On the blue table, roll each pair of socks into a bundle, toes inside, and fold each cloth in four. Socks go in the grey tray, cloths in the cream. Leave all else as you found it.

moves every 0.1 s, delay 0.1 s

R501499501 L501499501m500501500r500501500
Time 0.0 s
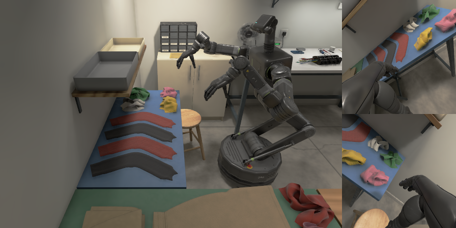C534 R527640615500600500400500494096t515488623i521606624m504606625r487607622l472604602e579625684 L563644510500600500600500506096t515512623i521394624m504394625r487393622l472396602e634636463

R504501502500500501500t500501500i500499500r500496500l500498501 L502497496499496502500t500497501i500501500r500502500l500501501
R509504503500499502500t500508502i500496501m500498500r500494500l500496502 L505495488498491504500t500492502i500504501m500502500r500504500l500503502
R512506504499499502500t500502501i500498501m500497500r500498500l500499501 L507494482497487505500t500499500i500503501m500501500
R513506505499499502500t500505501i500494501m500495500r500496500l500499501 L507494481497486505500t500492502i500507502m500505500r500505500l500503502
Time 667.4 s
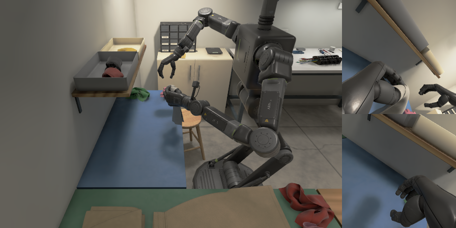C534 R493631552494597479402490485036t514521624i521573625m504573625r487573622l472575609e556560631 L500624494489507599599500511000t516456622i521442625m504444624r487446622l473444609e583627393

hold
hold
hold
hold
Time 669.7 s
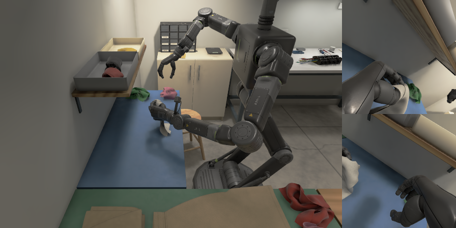C534 R493631552494597479402490485036t514521624i521573625m504573625r487573622l472575609e556560631 L480645492489512599599501511000t516456622i521442625m504444624r487446622l473444609e567624398

L479517498500500500500
L478518498
L478518497
L478518497
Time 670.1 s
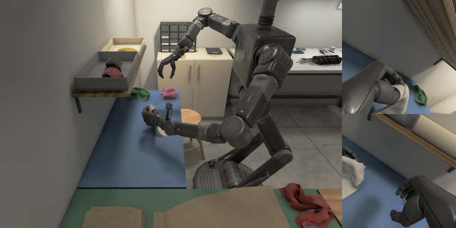C534 R493631552494597479402490485036t514521624i521573625m504573625r487573622l472575609e556560631 L470653491489512599599500511000t516456622i521442625m504444624r487446622l473444609e558622404

L479517497
L480517498
L480517498
L480516498
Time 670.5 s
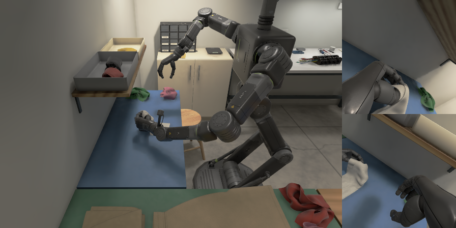C534 R493631552494597479402490485036t514521624i521573625m504573625r487573622l472575609e556560631 L460661490489512599599500511000t516456622i521442625m504444624r487446622l473444609e550622412

L480516497
L481515497
L489509498
L497502499
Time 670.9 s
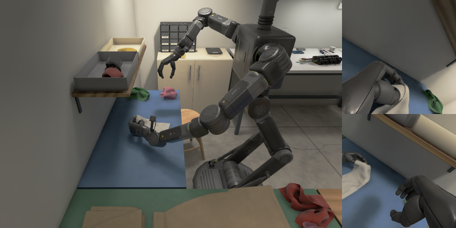C534 R493631552494597479402490485036t514521624i521573625m504573625r487573622l472575609e556560631 L451668489489512599599501511000t516456622i521442625m504444624r487446622l473444609e543623426

hold
L501499498500500500500
L501499499
hold
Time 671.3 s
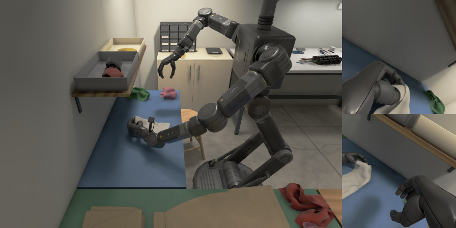C534 R493631552494597479402490485036t514521624i521573625m504573625r487573622l472575609e556560631 L450669489489512599599501511000t516456622i521442625m504444624r487446622l473444609e542623428

hold
L501499499
hold
Lm500501500
L500499499499500500500t500495498
L499499500498500500500t500496499i499506499
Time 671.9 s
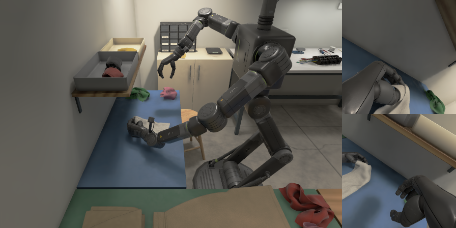C534 R493631552494597479402490485036t514521624i521573625m504573625r487573622l472575609e556560631 L450669489489512599599501511000t516456622i521442625m504444624r487446622l473444609e542623428

L499499500497500500500t500499500i499504499m499500500r500499500l500499500
L499498500497500500500t499506502i500499500m500497501r500495500l500495500
L498498500497500500500t500511502i500496500m500494501r500492500l500493500
L498499500t500510502i500497501m500496501r500494500
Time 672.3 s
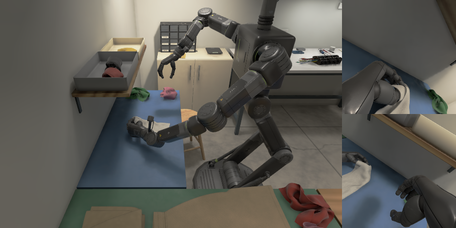C534 R493631552494597479402490485036t514521624i521573625m504573625r487573622l472575609e556560631 L450669489489516598599501511000t515458623i521442625m504443624r487445621l473443609e541622427

L499499500498500499500t500510501i500494501m500494500r500493500l500493500
L499499500497500499500t500503500i500498500m500498500r500497500l500497500
L499498500497500500500t500506500i500494500m500494500r500494500l500493500
L499499500497500500500
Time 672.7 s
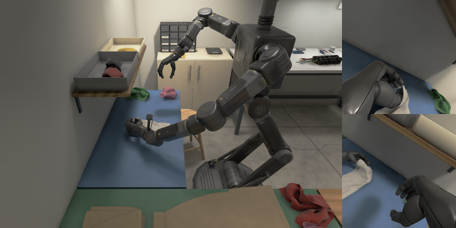C534 R493631552494597479402490485036t514521624i521573625m504573625r487573622l472575609e556560631 L448669489489520597599500511017t515469624i521437626m504437625r487436621l473435609e541621427

L498499496493500500500l500496500
L497499493489500499500
L497499492487500499500
L498500492486500498500
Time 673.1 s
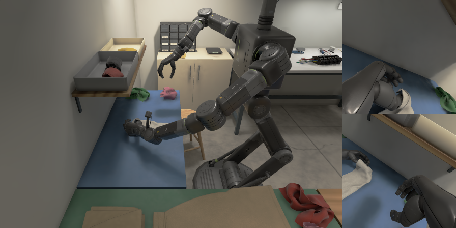C534 R493631552494597479402490485036t514521624i521573625m504573625r487573622l472575609e556560631 L447670488490530595599500511025t515473624i521433626m504433625r487432622l473430609e540618425

L498500493487500498500
L498499491488500499500
L499497486490501499500
L501494481493502500500
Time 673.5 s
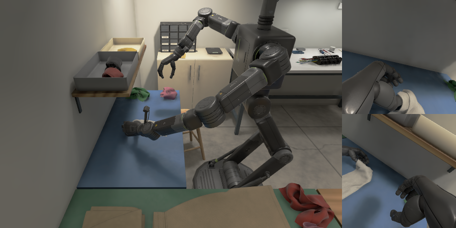C534 R493631552494597479402490485036t514521624i521573625m504573625r487573622l472575609e556560631 L446671484491548587599500511026t515473624i521433626m504433625r487432622l473430609e537611420

L502492479495503500500
L502493478496503500500
L502492479496502500500
L503492479496502500500
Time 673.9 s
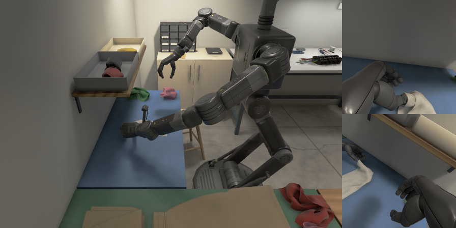C534 R493631552494597479402490485036t514521624i521573625m504573625r487573622l472575609e556560631 L446669477493555584600501508026t515473624i521433626m504433625r487432622l473430609e536604415

L511489478495505501500
L519487475494507502500i500501500m500501500l500501500
L523485474494508503500
L524485474494508503500t500499500r500501500
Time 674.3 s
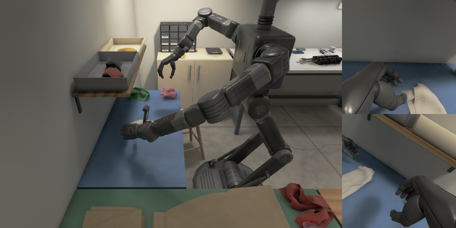C534 R493631552494597479402490485036t514521624i521573625m504573625r487573622l472575609e556560631 L450665465498561579600502501026t515473624i521433626m504433625r487432622l473430609e539597407

L524485474494508503500
L524486475493508503500
L524486475493508504500
L523485475494508504500i500501500l500501500
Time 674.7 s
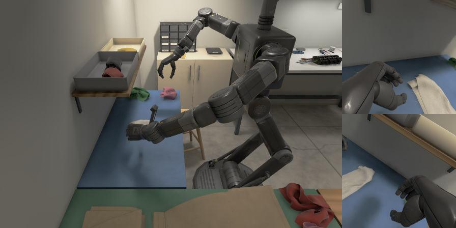C534 R493631551494597479402490485036t514521624i521573625m504573625r487573622l472575609e556560631 L461660454503569572599507489024t515473624i521434626m504434625r487433621l473431609e545588396

L523485474494508503500
L522486477494507502500
L514491486
L505496496499502501500
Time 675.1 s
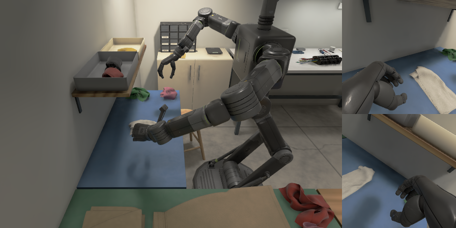C534 R493631551494597479402490485036t514521624i521573625m504573625r487573622l472575609e556560631 L471654443507576565597510478023t515473624i521435626m504434625r487433621l472432609e553581388

hold
L500499501
R500500498
R496508486501502500500
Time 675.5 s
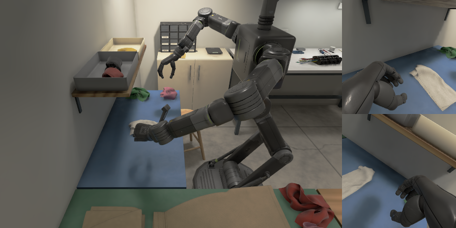C534 R493631551494597479402490485036t514521624i521573625m504573625r487573622l472575609e556560631 L472654442508576564596511476023t515473624i521435626m504434625r487433621l472432609e554580387

R491517473503504500500
R487522466504504500500
R486522466503504500500
R488522466503505500500
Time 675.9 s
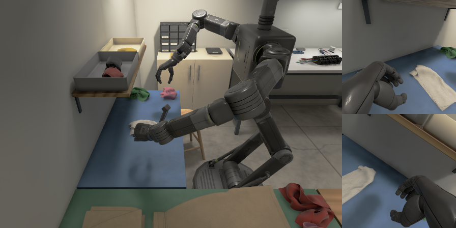C534 R489638542493598483401491489036t514521624i521573625m504573625r487573622l472575609e544563622 L472654442508576564596510476023t515473624i521435626m504434625r487433621l472432609e554580387

R489522466503505500500
R489521466503505500500e470513457 L502498501
R488522467503505501500e475514456
R487522467503505501500e479516457
